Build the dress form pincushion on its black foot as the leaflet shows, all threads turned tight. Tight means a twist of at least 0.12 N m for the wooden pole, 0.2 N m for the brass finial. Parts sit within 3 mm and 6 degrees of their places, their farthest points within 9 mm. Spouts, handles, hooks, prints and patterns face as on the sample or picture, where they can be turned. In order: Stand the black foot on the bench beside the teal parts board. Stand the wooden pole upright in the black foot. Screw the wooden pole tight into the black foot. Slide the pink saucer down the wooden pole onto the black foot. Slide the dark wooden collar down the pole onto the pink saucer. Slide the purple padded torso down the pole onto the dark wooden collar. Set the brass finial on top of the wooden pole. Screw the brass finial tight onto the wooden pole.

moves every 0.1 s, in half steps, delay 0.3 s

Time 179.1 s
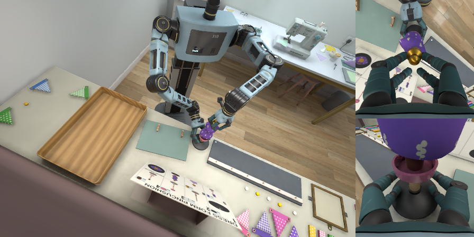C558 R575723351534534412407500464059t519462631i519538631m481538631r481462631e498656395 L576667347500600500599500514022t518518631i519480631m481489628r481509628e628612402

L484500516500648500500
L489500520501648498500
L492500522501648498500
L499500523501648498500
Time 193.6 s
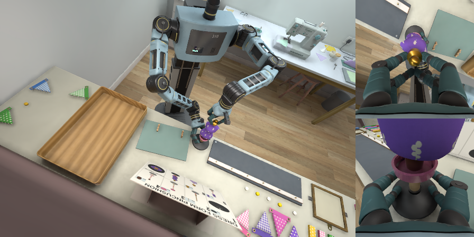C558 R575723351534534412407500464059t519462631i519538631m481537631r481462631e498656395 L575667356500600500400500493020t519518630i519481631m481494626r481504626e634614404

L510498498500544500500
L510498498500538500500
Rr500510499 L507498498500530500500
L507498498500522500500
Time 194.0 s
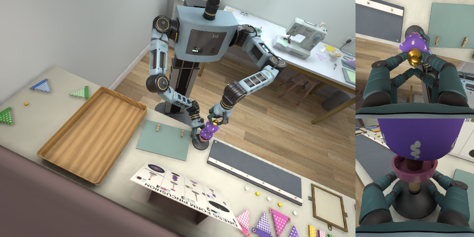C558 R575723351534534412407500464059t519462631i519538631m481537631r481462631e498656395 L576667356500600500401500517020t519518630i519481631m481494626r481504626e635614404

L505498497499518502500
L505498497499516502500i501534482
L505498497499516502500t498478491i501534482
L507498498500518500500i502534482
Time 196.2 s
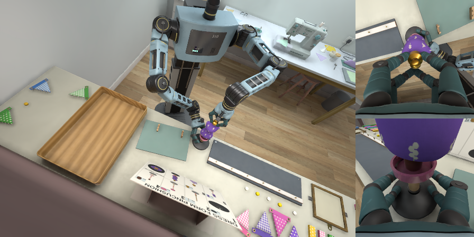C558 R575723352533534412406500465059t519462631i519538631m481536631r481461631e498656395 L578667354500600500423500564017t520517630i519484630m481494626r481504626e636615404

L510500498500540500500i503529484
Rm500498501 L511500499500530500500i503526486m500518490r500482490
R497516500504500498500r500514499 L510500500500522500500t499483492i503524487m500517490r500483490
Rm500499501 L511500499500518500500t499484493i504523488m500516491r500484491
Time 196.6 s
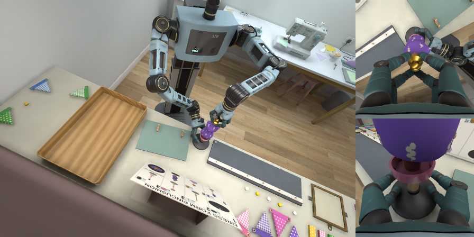C558 R575723352533534412407499464059t519462631i519538631m481535631r481461631e498656395 L578667353500600500441500581012t519515630i519487629m481494626r481504626e636615404

L511500499500516500500t499485494i504522489m500515492r500485492
Rm500499501 L510500498501516498500t499486494i504521489r500486492
Rm500500501 L510500498501522498500t499487495i504520490m500513493r500487493
L510500498501532498500t499488495i504518491m500512494r500488493
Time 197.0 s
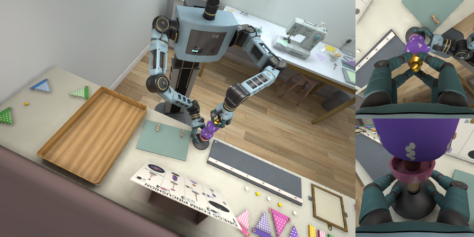C558 R575723352533534412407499464059t519462631i519538631m481535631r481463631e498656395 L578667353500600500452500587010t519514629i519487629m481494627r481504626e636615404

Rm500501501 L511500496500540500500i504517492m500511495r500489494
L512500495500544500500t498490496i504516493m500510495r500490495
Rm500502500 L512500492500546500500t499488496i500517493m500511495r500489495
Rr500511499 L512500492500546500500t499490497i500515494m500510496r500491496
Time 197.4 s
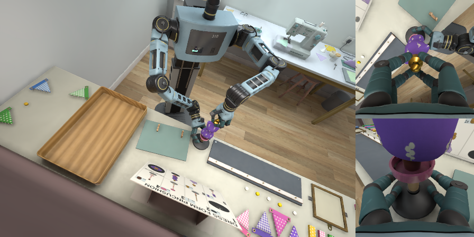C558 R575723352533534412407499464059t519462631i519538631m481535631r481463631e498656395 L578667353500600500463500593009t520514629i519488629m481493627r481504627e635615404

Rm500503500r500510499 L512500492500546500500t500493498i500510496m500507498r500494498
L511500493500544500500t499496499i500506498m500504499r500498499
R496516499m500504501r500509499 L509502492501544498500t499498499i500503499m500501500r500498500
L509502489501544498500t499500500i500501500m500499501r500500501
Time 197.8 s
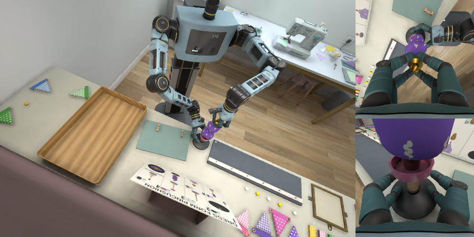C558 R575723352533534412407498464059t519462631i519538631m481535631r481465631e498656395 L579667352500600500487500599002t519510629i519491628m481493627r481505627e635615404

Rm500505501r500508499 L509502489501546498500i500500501m500498501r500501501
L508502491500546500500t499502501i500499501m500497501r500502501
Rm500506501r500507499 L508502491500546500500i500499501
L508502491500546500500m500498501r500501501
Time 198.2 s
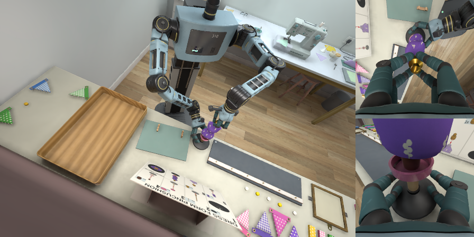C558 R575722352533534412407498464059t519462631i519538631m481535631r481465631e498655395 L579667351500600500512500599003t520510629i519491629m481492629r481507629e634615403

Rm500506501r500506500 L506502489500546500500i500499500m500498501r500501501
R497518500 L505502491498546499500m500498501r500501501
Rm500507501r500505500 L505502491498546499500t498501501
L505502491498544499500r500501500
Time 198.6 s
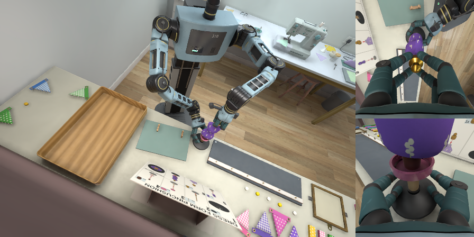C558 R575722352533534412407499464059t519462631i519538631m481536631r481465631e498655395 L579667350500600500536500593007t520512630i519488630m481490630r481509630e633615403

Rm500507501r500504500 L505502491501534498500t498503501i500499500m500498500r500504500
Rr500503500 Lt499505501i500498501m500497501r500506501
Rm500508501r500502500 Lt499506501m500497501
Lt498506501
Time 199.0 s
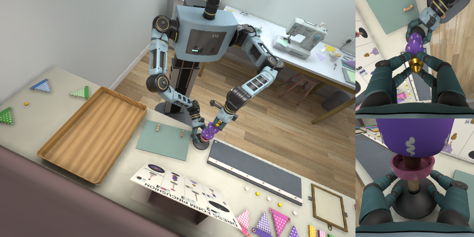C558 R575722352533534412407499464059t519462631i519538631m481536631r481465631e498655395 L578667349500600500556500583007t520510630i519487630m481488630r481509631e632615403

Rr500501500 Lt498506501i500499500r500501500
Rm500509500 Lt498506502
Rr500501500 L503502497500500500500t498506502
Rr500500499 Lt498506502
Rm500510500r500499500 Lt498506501
R494518501 Lt498505501
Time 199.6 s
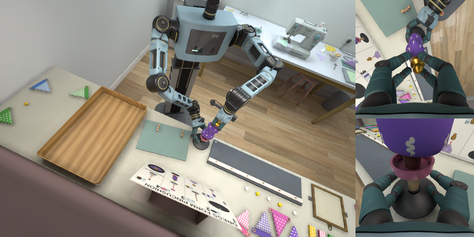C558 R575722352533534412407499464059t519462631i519538631m481536632r481465631e498656395 L578667349500600500563500578011t519513630i519486631m481485631r481515631e631615403

L508502496
Rm500511500r500498501 L504502498500500500500
hold
Rm500512500r500498500 L503502497
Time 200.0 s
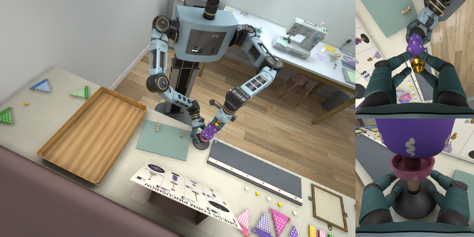C558 R575723352533534412407499464059t519462631i519538631m481536631r481464631e498656395 L577667349500600501562500578014t518516631i519485631m481485631r481515631e631615403

Lt499503501
Rm500513500
Rr500497500 Lt499502501
Rm500513499
Rm500514499 Lt499514500i500489500m500489500r500511500
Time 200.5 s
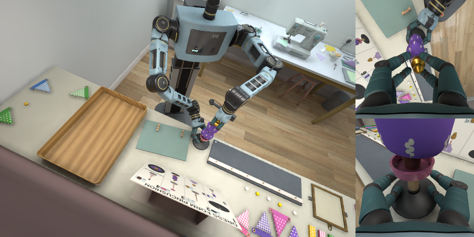C558 R575723352533534412407500464059t519462631i519538631m481536631r481464631e498656395 L576667349499600501562500578015t518516631i519485631m481485631r481515631e631615403

Rr500496500 Lt499521499i500484500m500484500r500515500
R497518500 Lt499521499
R499516502m500497500 Lt500507499
R499516502m500491501r500496501 Lt501497500
R499516502m500490501 Lt501494500
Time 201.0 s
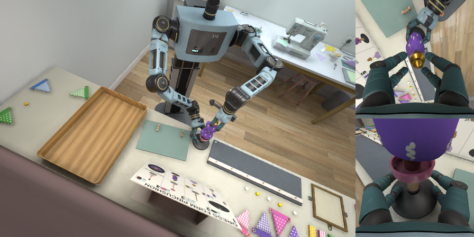C558 R575723351534534412407501464059t519462631i519538631m481547631r481463630e498656395 L577667349500600501562500578041t518532631i519475631m481475631r481525631e631615403

Rm500492500 Lt501495500r500501500
R500518503m500493500r500496501
Rm500492500
Rm500492500r500496502
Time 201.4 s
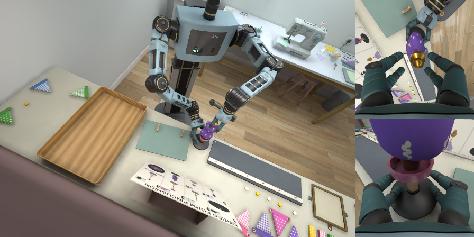C558 R575723351534534412407503464059t519462631i519538631m481543631r481463630e497656395 L577667349500600500562500578046t518532631i519470631m481470631r481530631e631615403

Rm500491500
hold
Rm500491500
Rm500491499
Rm500490499r500497501
hold
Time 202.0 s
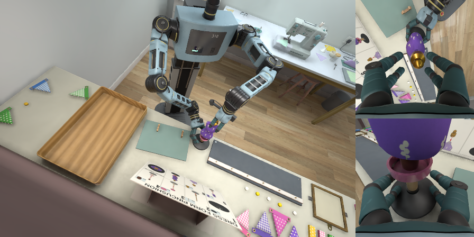C558 R574723351534534412407503464059t519462631i519538631m481539631r481462631e497656395 L577667349500600501562500578045t519531631i519469631m481470631r481530631e631615403

R503516503m500490499
L506502499
Rm500490499
hold
Rm500490499r500498500
Rm500490500
hold
Lt500496500i500505500m500505500r500495500
L510502498t500495500
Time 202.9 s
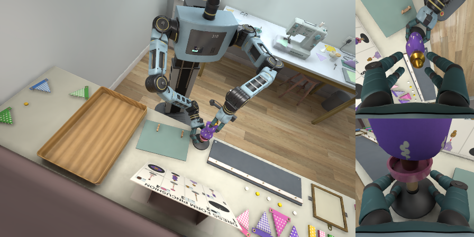C558 R574723351534534412407502464059t519462631i519538631m481538631r481462631e497656395 L577667349500600501562500578045t519531631i519469631m481470631r481530631e631615403

L515502494t500499500i500501500m500501500r500499500
L517502496t500494499i500509498m500510498r500490498
Rr500499501 L511500496498498499500t500498500i500502500m500502500r500499500
L507500501498492499500t500494499i500510498m500510498r500490498
L504500501500484500500t500501501i500498501m500497501r500503501
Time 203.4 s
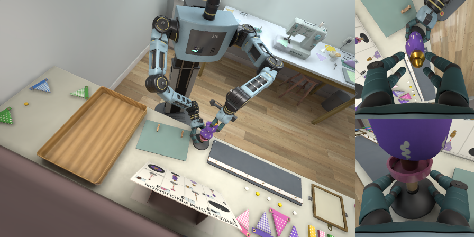C558 R574723351534534412406502465059t519462631i519538631m481537631r481462631e497656395 L578667349500600501562500578038t519527631i519473631m481473631r481527631e632615403

L508502506500452500500
L508502512500418500500m500495501r500505501
L507502516500390500500
L506500518499376502500
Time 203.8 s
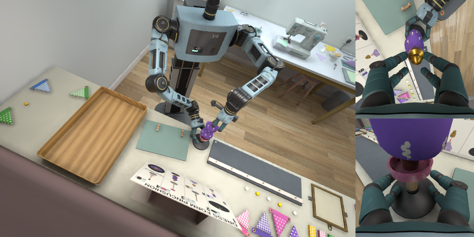C558 R574723351534534412406502465059t519462631i519538631m481538631r481462631e497656395 L579667348500600500560500580028t519524631i519479630m481479630r481521630e632615403

Rr500499500 L505500519499372502500
L499500520499370502500
L498502519502370501500
Rr500500501 L493502518502374501500
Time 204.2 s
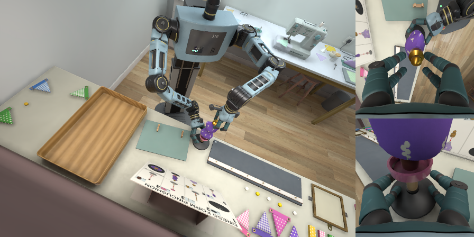C558 R574723351534534412406502465059t519462631i519538631m481538631r481462631e497656395 L580667350501600500522500598034t519525631i519475631m481475631r481525631e635615404

L494502513502406501500
L498500506
Rm500490499 L500500500500478500500
L501500498
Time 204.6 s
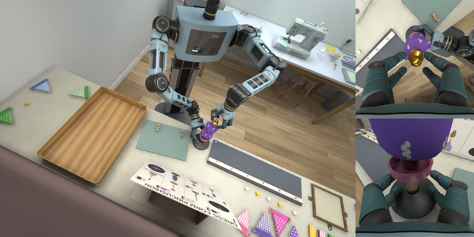C558 R574723351534534412406502465059t519462631i519538631m481538631r481462631e497656395 L579667354500600500445500583034t519525631i519475631m481475631r481525631e636615404

hold
hold
L504500501t500494500i500505500m500505500r500494500
L506500502500502500500
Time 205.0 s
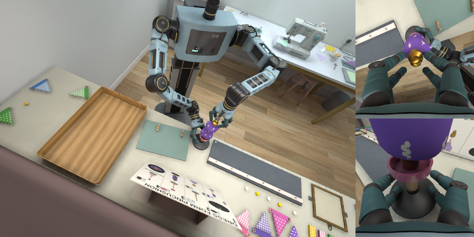C558 R574723351534534412406502465059t519462631i519538631m481538631r481462631e497656395 L579667355500600500427500568034t519525631i519475631m481475631r481525631e636615404

Rr500501501 L507502501500504500500t500494500i500505500m500506500r500494500
L506502499t500500499i500505500m500506500r500494500
L504502498500504500500t500500499i500505500m500505500r500495500
Rr500501500 L504502498500504500500t500494498i500506498m500506498r500494498
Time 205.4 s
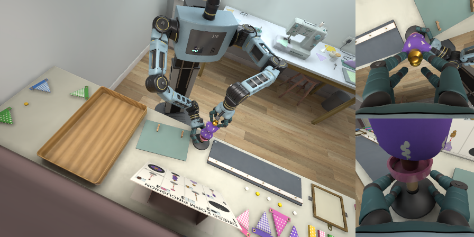C558 R574723351534534412406502465059t519462631i519538631m481537631r481462631e497656395 L579667355500600500427500568026t519521632i519479631m481478631r481521631e637615404

Lt500484495i500517493m500517493r500483493
Lt500476491i500528486m500526486r500474486
Lt500475489i500531483m500525485r500475485
Rm500491499 L504500498i500532482m500519488r500481488
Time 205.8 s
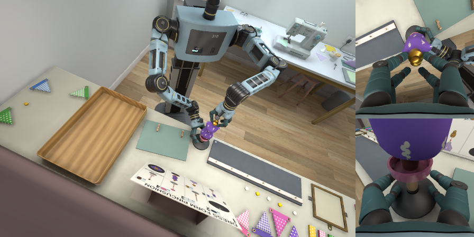C558 R574723351534534412407502465059t519462631i519538631m481538631r481462631e497656395 L579667355500600500428500570024t519522631i519482631m481484631r481516631e637615404

Lm500518489
Rr500502501
L504500498500504500500
L505500497500510500500
L505500497502518501500
L507500495500526503500
L507500495499532502500
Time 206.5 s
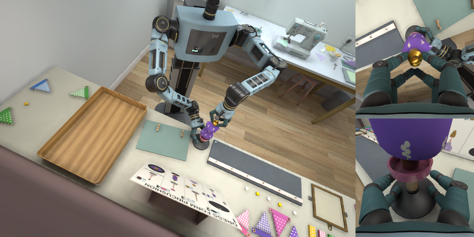C558 R574723351534534412406502465059t519462631i519538631m481538631r481462631e497656395 L579667355501600500429500571020t519519631i519482631m481494626r481505626e637615404

L508500494499534502500
L508500494500536500500
Rr500502500 L506500492500536500500
L505500494500534500500
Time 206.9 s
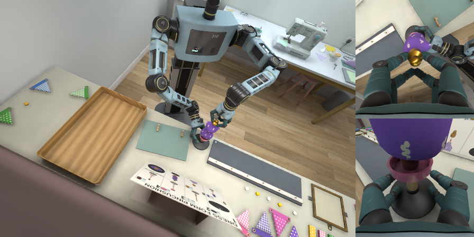C558 R574723351534534412407502465059t519462631i519538631m481538631r481462631e497656395 L579667354500600500438500579020t520519631i519483631m481494626r481505626e637615404

L505500494500526500500
L505500497500520500500
L505500497500516500500
L503500500500496500500
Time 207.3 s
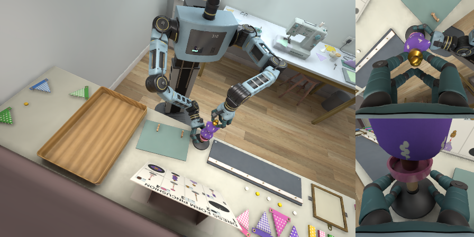C558 R574723351534534412406502465059t519462631i519538631m481537631r481462631e498656395 L580667354500600500454500589020t521519631i519483631m481494626r481505626e637615404

Rr500503500
Rr500503501 Lt497476490i501532482
Li501532482
Rr500504501 Li502532482
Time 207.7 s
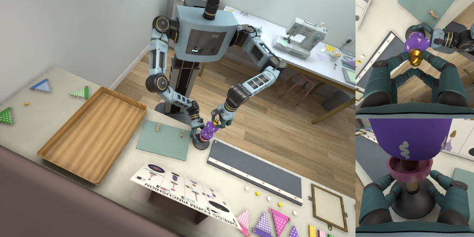C558 R574723351534534412406502465059t519462631i519538631m481537631r481462631e498656395 L580667353500600500461500592020t521519631i519483631m481494626r481505626e637615404

R502516501 Lt499485495i501521491m500511494r500488494
Lt500497499i500504499m500502499r500498499
Rm500492500r500504500 Lt500502500i500498500m500498500r500502500
Lt500503500i500496500m500497500r500504500
Lt500507500i500492500m500489502r500512502
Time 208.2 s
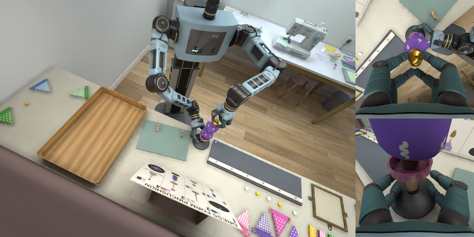C558 R574723352534534412406502465059t519462631i519538631m481537631r481462631e498656395 L580667353500600500457500590020t520519631i519483631m481494626r481505626e637615404

Lt499512500i500488500m500482503r500519503
Lt499509500i500491500m500482503r500518503
Lt499503500i500495500m500487502r500513502
Lt499499500m500492502r500508502
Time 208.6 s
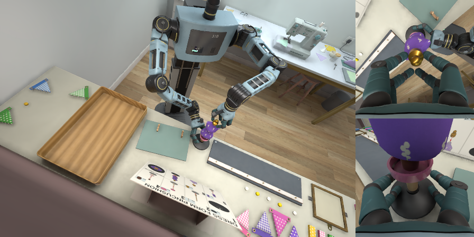C558 R575723351534534412406502465059t519462631i519538631m481538631r481462631e498656395 L580667353500600500457500590029t520524631i519478631m481490627r481510627e637615404

L501502498r500504501
hold
Lr500501500
Lm500499500r500501500
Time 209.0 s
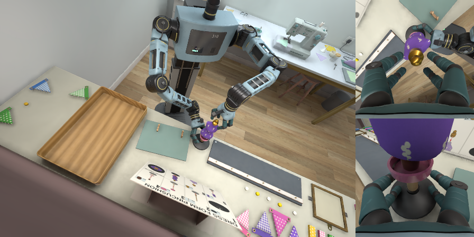C558 R575723352534534412406502465059t519462631i519538631m481538631r481462631e498656395 L580667353500600500458500591045t519531631i519470631m481472630r481528631e637615404

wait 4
L500500500
hold
hold
hold
R494502516500500503500t500496500i500504500m500495500r500499500 L501482498t500503500i500496500m500496500r500504500
R488488534500500500500t500495500i500505500m500498501r500497500 L501462498t500512500i500487500m500487500r500513500
R479476560i500505500m500499501r500496500 L500436500
R471466580m500501500r500496500 L501418506
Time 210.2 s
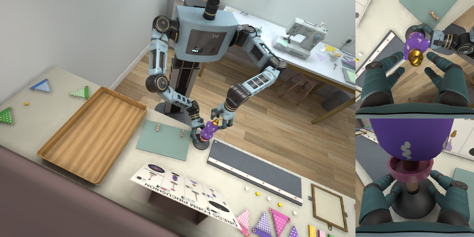C558 R575723352534534412406502465059t519462631i519538631m481538631r481462631e498656395 L580667353500600500458500591045t519531631i519470631m481470631r481530631e636615404

R466462589m500504500 L498404509
R466464589m500506499 L499404507
R470470577 L500414503
R475476562 L500432500
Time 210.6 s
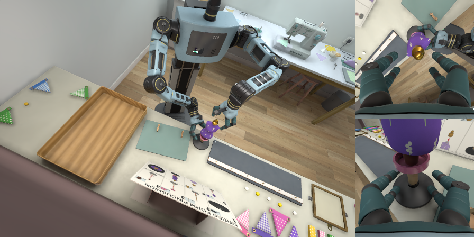C558 R573722356534535412406502465068t519458631i519542631m481536632r481459631e494655395 L580661352500600500458500591066t519541631i519459631m481459631r481540631e636612404

R484484541m500502500 L500456500
hold
hold
hold
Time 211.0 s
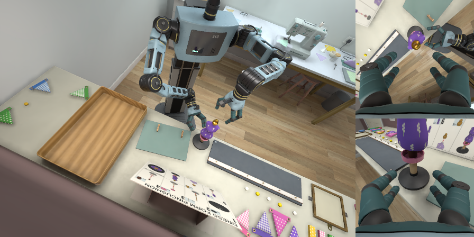C558 R567716371534535413406502465069t519457631i519543631m481542631r481457631e489655396 L580645353500600500458500591069t519543631i519457631m481457631r481542631e635605405

hold
hold
hold
L499498504
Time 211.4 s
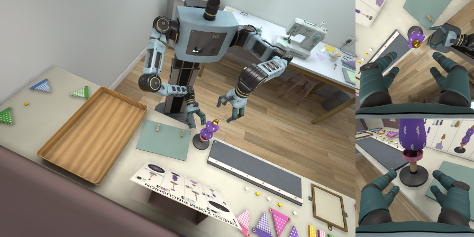C558 R566715374534534412406502465069t519457631i519543631m481543631r481457631e488656396 L580642353500600500458500591069t519543631i519457631m481457631r481543631e634604405

R500502503 L499498507
hold
hold
hold
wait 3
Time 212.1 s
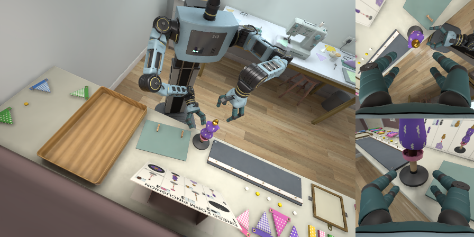C558 R566715374534534412406502465069t519457631i519543631m481543631r481457631e488656396 L580642353500600500458500591069t519543631i519457631m481457631r481543631e634604405

hold
hold
hold
hold
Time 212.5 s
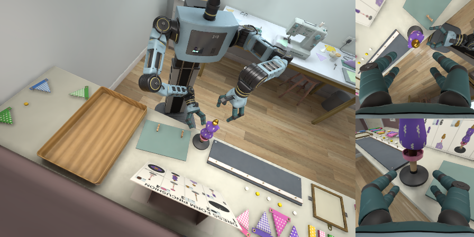C558 R566715374534534412406502465069t519457631i519543631m481543631r481457631e488656396 L580642353500600500458500591069t519543631i519457631m481457631r481543631e634604405

hold
hold
hold
hold
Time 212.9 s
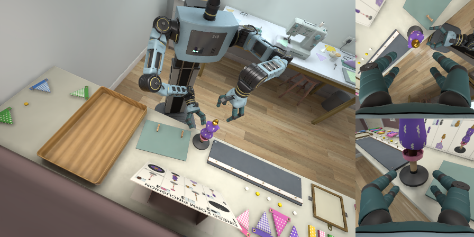C558 R566715374534534412406502465069t519457631i519543631m481543631r481457631e488656396 L580642353500600500458500591069t519543631i519457631m481457631r481543631e634604405

done
